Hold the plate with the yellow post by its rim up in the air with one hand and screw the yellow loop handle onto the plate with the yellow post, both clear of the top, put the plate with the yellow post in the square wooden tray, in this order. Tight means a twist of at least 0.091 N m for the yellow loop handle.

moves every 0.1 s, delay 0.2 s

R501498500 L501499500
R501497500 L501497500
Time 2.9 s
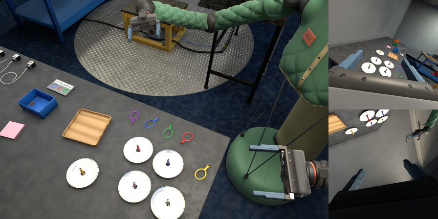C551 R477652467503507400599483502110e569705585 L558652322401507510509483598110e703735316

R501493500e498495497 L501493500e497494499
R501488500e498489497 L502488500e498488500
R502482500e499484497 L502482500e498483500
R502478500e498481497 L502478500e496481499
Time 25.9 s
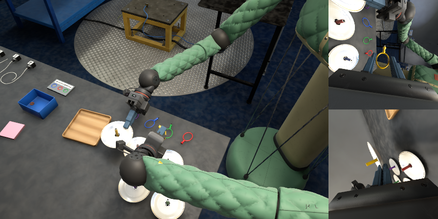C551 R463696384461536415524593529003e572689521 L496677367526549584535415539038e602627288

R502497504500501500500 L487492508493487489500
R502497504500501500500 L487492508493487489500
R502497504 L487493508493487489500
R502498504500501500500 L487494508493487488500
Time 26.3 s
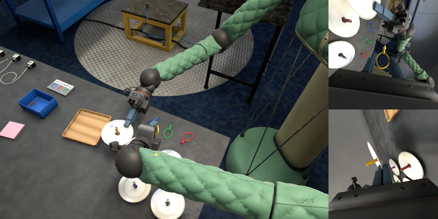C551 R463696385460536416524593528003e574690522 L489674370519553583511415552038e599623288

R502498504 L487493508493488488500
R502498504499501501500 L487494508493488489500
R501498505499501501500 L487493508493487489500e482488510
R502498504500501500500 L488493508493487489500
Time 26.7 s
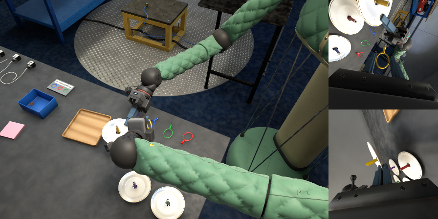C551 R463695387459536416524593528003e575690523 L483672373514558580485421560038e595618289

R502497504500501500500 L488494508493488489500
R502497504 L488495508493488488500
R501497504499501500500 L487494507493487489500
R501498504500502500500 L487494507493487489500
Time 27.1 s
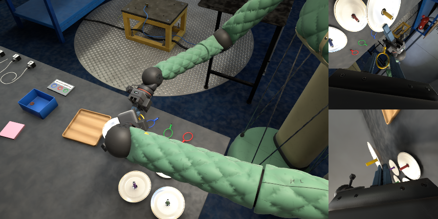C551 R464695388458536417525593527003e576691524 L477670376510564576460432562038e590612291

R502498504 L488493508493488489500
R502497504 L488493508493488488500
R502498505499501501500 L488494507492488488500
R502498504 L488494508492487489500
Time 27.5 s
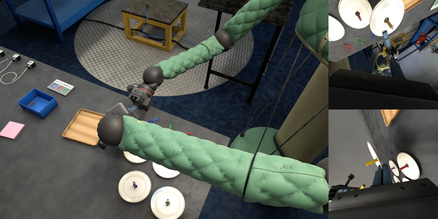C551 R464695390456536418525593527003e577691524 L471668379508570571438448558038e584606294

R502498504500501500500 L489494508493487489500
R502497504500501500500 L489494507493488489500
R502498504 L489494507493488489500
R501498504499501500500 L489493507493488489500
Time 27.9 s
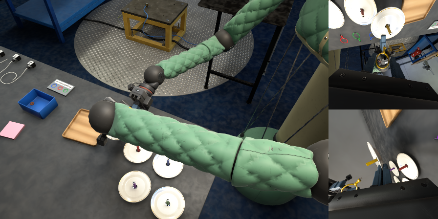C551 R464695391455536418525593527003e579692524 L466667382508576565419467549038e578599299

R502497504 L488495508493487488500
R502497504500501500500 L488495507493487488500
R501497505500502501500 L490497508493488489500
R502498504 L491501507494490491500
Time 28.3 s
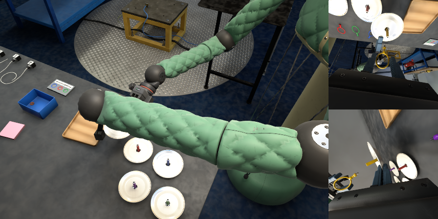C551 R464695393454536419526593526003e580693525 L460665384510580559407487534038e571594306

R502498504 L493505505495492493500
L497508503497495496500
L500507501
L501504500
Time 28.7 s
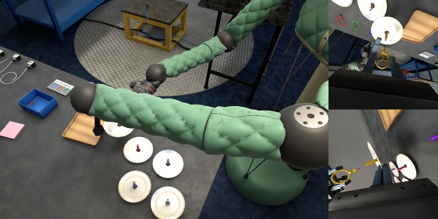C551 R464695394453535419526593526003e581694525 L456668386512583555403499523038e566592311

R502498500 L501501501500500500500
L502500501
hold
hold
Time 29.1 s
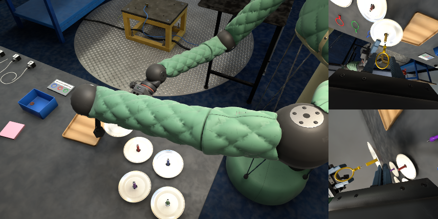C551 R464695394453535419526593526003e581694525 L456669386512583555403500523038e566593312

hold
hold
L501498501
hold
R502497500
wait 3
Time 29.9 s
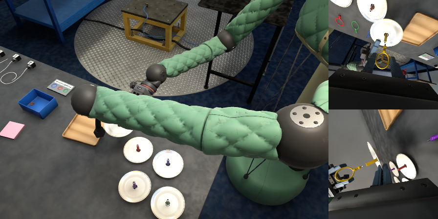C551 R465695394453535419526593526003e581694525 L456669386512583555403500523038e566593312

L501500501504500499500
L502503501509500499500
L503505501511500499500
L503503500510500500500
L502501500506500500500
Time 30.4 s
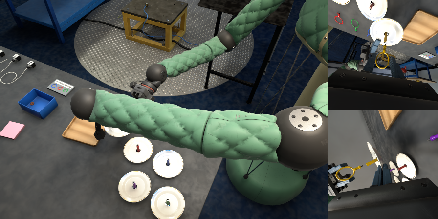C551 R465695394453535419526593526003e581694525 L457671386513578561403499523038e567599311

hold
L501498502
hold
hold
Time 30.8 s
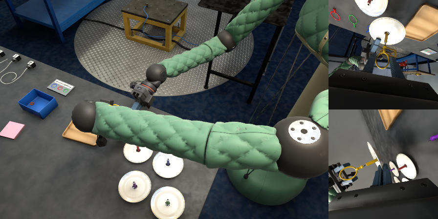C551 R465695394453535419526593526003e581694525 L457672386514573567403497523038e568601311

hold
hold
L502499501
L502500501
hold
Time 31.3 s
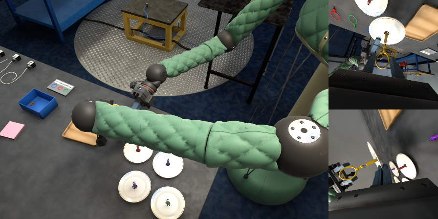C551 R465695394453535419526593526003e581694525 L457672386514573567403497523038e568601311

L501499501
L501499501
L501500501
hold
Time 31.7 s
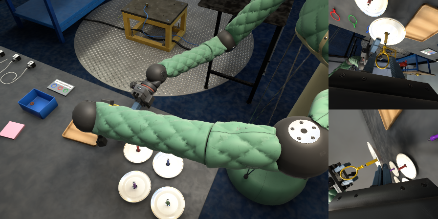C551 R465695394453535419526593526003e581694525 L457672386514573567403497523038e568602311

L501500501
L501500501
R501498500500500500500 L501500501500500501500
hold
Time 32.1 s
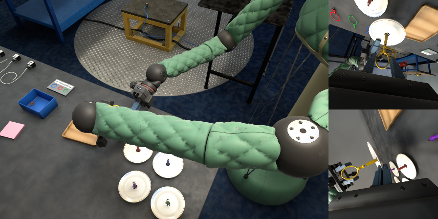C551 R465695394453535419526593526003e581694525 L457673386514573567403498523038e568602311

hold
L501499501500508501500
L501499501500515500500
L500499502499518500500
R501498502 L500499502499518501500
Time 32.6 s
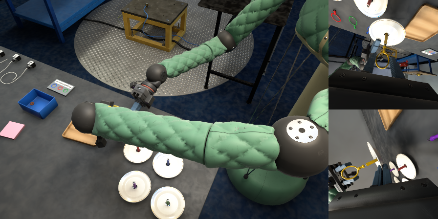C551 R465695394452536420526593526003e582694525 L457673386519573566405497530038e565602316

L501499502499518501500
R502497501 L502499501500517501500
L502498501500517500500
L502498501499518500500
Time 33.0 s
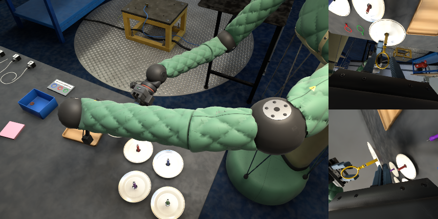C551 R465695394452536420526593526003e582694525 L456673386536573558416497555038e558602328

L502499501499518500500
L503499501499518500500
L503499501499518500500
L504499501499518500500
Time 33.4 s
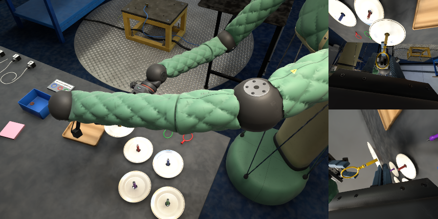C551 R465695394452536420527593526003e582694525 L456673386550573546434498575038e551601342

L505499501499518500500
L506498500500516500500
L506496500500510500500
L506494500
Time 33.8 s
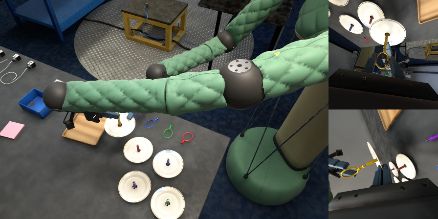C551 R465695394453536420526593526003e582694525 L456673387561573530456499590038e546601357

hold
hold
L505497499
hold
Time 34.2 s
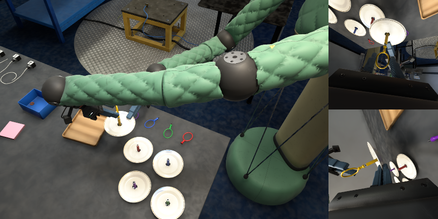C551 R465694394452535419525593526003e581694525 L456673387562573527461499592038e546600358

L505497500500500500517
hold
hold
hold
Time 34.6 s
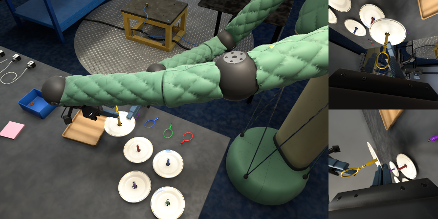C551 R464695394452535419525593526003e582694525 L456673387563573527461499592040e546600358

L505498499500500502500
L501498498497500507500
L497498496495500512500
L495498497494500515500
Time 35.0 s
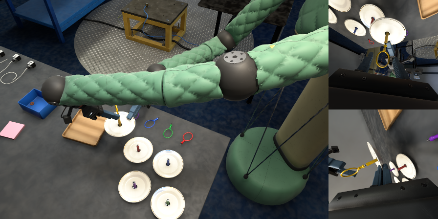C551 R465695394453536419526593526003e581694525 L456672387561575526461499592055e547599354

L494498499494500515500
L494497504494500515500e501488495
L495498509494500516500
R501498500 L496497511494500516500
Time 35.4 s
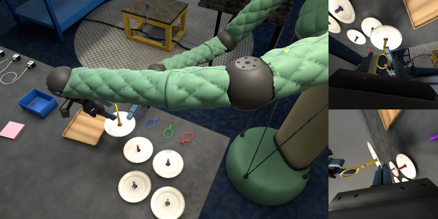C551 R465695394453536419526593526003e582694525 L453672386544588518462500592055e550591342

L497498513494499515500
L496497514494499515500
L496497514494500515500
L496496513494500515500
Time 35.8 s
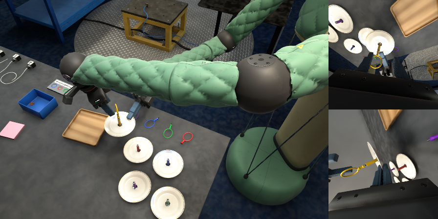C551 R465695394453536419526593526003e581694525 L450672391522597509461500592055e552584335

L497496513495500514500
L498496508497500509500
hold
L501499500
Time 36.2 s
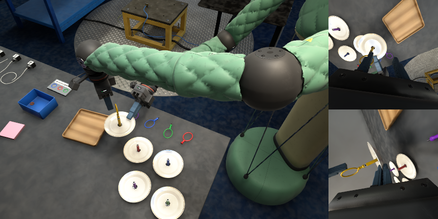C551 R465695394453536419526593526003e581694525 L448671397501600501461500592055e552578333

hold
hold
hold
L503498499
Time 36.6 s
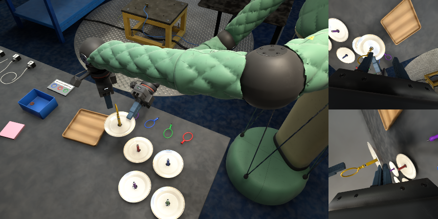C551 R464695394453536419526593526003e581694525 L448671397500600500461500592055e552578333

hold
hold
hold
L507499505
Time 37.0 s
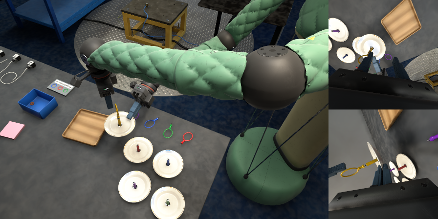C551 R465695394453536419526593526003e581694525 L448671397500600500461500592055e553578333

L514499509500499500500
L519499507500498501500
L522499502500498500500
L521498495500498500500
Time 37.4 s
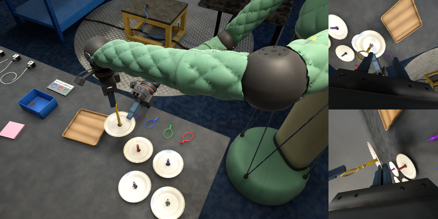C551 R465695394453535419526593525003e582694525 L453671399500600500460500592056e554577330

R501498499 L516498489500498500500
L509499485
L503499484500498499500
L496498485
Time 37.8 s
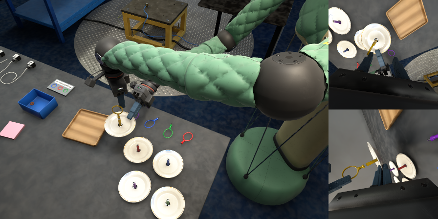C551 R465695394453536419525593526003e581694525 L459671396499600500458500591055e557576324

R501498501 L490498486500498500500
L485498491
L482498496499498500500
L481498503
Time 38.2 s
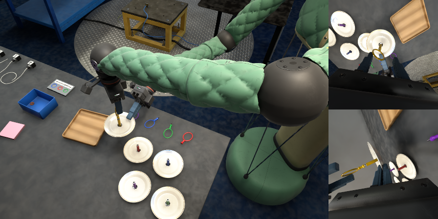C551 R464695394453536420527593526003e581694525 L455671390500600501455500589056e557577324

L484498509500499501500
L490498513500498501500
L496498515
L503499516500499501500
